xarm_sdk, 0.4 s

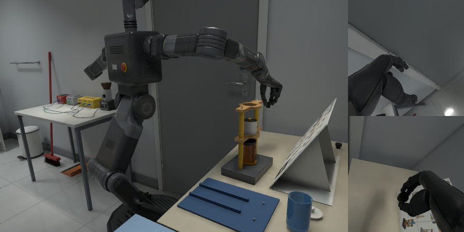R 369 -548 239, 2 0 -100, 96 -28 2, 20, tips 15 28 124, 24 63 125, 6 62 125, -10 43 56, -22 42 51. L 323 426 345, 0 0 -100, -100 -10 0, 70, tips 15 -4 124, 24 -89 126, 6 -90 126, -10 -40 66, -22 -39 59. Base. Camera -683 -1126 503, 61 75 -27, 76 -64 -5
right.set_servo_cartesian([368.9, -547.8, 238.8, 178.8, -0.4, 73.8])
right.set_gripper_position(175)
right.move_thumb(14.9, 27.8, 124.1)
right.move_index(24.4, 62.9, 125.4)
right.move_middle(6.0, 62.3, 125.0)
right.move_ring(-10.2, 42.8, 55.6)
right.move_little(-22.0, 41.9, 50.8)
left.set_servo_cartesian([323.3, 425.7, 344.6, -179.8, -0.1, -84.3])
left.set_gripper_position(622)
left.move_thumb(14.9, -4.1, 124.4)
left.move_index(23.8, -88.9, 125.9)
left.move_middle(6.2, -89.7, 125.7)
left.move_ring(-10.2, -40.0, 66.0)
left.move_little(-21.5, -39.1, 59.4)
base.move(0.0, 0.0, 0.0)

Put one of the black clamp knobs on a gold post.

right.set_servo_cartesian([283.9, -569.1, 305.8, 178.9, -0.9, 80.6])
right.set_gripper_position(45)
right.move_thumb(16.3, 41.2, 120.6)
right.move_index(22.8, 54.5, 122.7)
right.move_middle(5.8, 57.2, 122.9)
right.move_ring(-10.6, 42.3, 56.0)
right.move_little(-21.6, 41.9, 50.9)
left.set_servo_cartesian([322.9, 425.7, 345.0, -179.8, -0.1, -84.3])
left.set_gripper_position(624)
left.move_thumb(14.9, -4.2, 124.4)
left.move_index(23.8, -89.1, 125.9)
left.move_middle(6.1, -89.9, 125.7)
left.move_ring(-10.2, -40.0, 65.4)
left.move_little(-21.3, -39.1, 59.5)
base.move(0.1, 0.0, 0.0)
